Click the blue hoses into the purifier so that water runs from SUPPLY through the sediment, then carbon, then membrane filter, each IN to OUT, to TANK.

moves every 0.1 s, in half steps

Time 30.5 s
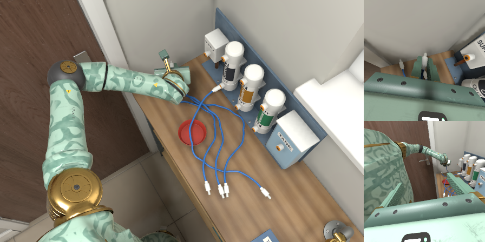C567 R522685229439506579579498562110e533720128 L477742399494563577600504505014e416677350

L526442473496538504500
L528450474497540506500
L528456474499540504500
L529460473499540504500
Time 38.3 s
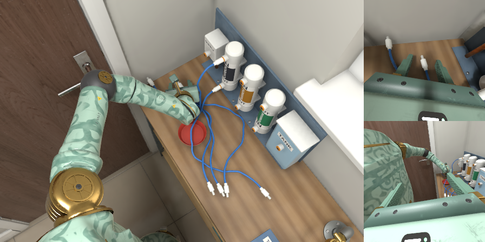C567 R522685229439506579579498561110e533720128 L482768397488560579599500515057e433689350

hold
hold
L501502504500500500478
L500506508
L499516507
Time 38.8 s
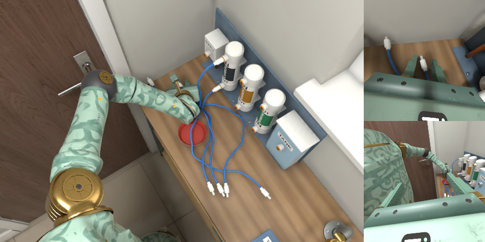C567 R522685229439506579579498561110e533720128 L482769398488560579599500515035e433689349

L499526501
L499526499
L500520500
L500510500
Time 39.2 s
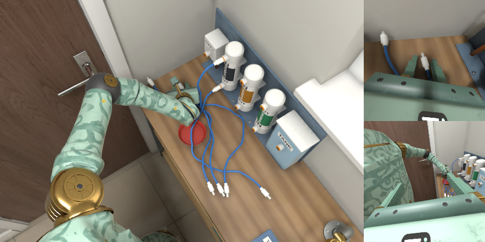C567 R522685229439506579579498561110e533720128 L482773398488559580599500515035e435692349

hold
hold
L499504499500500500464
hold
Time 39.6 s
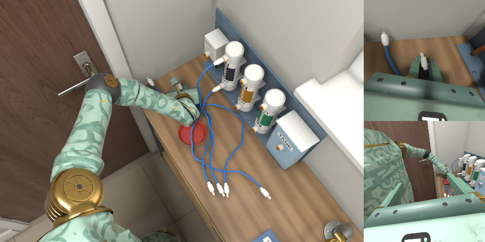C567 R522685228439506579579498562110e533720128 L482773398488559580599500515014e435692349

hold
hold
L500500500
L497476497497506500500
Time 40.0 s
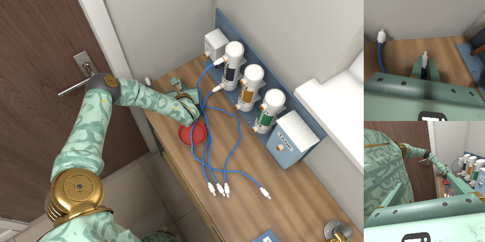C567 R522685229439506579579498561110e533720128 L482773397488559580599500514014e435692349

L493450496499512501500
L486434492499522504500
L484436490500532506500
L484446490502536507500
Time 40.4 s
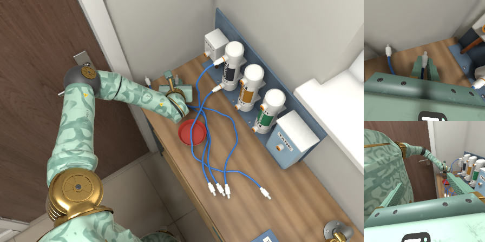C567 R522685229439506579579498562110e533720128 L479761396501560580600504496014e424684350

L486454492502536507500
L489460492502538507500
L489462492502538507500
L490466493503538506500
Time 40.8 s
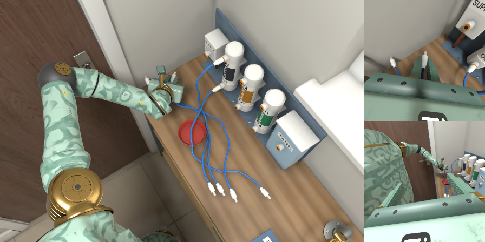C567 R522685229439506579579498562110e533720128 L476753394518560578595510470014e411676348

L493468493503538506500
L496468493504538507500
L497468494504538507500
L500470497504538507500
